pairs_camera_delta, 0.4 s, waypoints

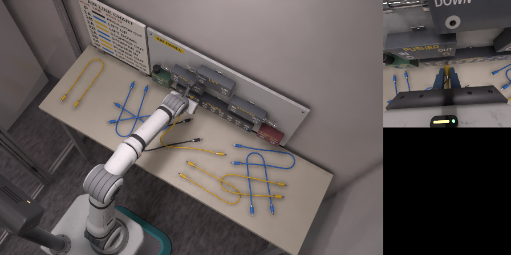R -6 -112 1628, 27 -17 95, 86 48 -16, 13. Base. Camera 2536, 4 -39 -92

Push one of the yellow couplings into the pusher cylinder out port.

position x=+0 y=+1 z=+1 rotation rx=-0.2 ry=-0.5 rz=-0.3 grip=-13 | base forward=+0 left=+0 turn_left=+0.0
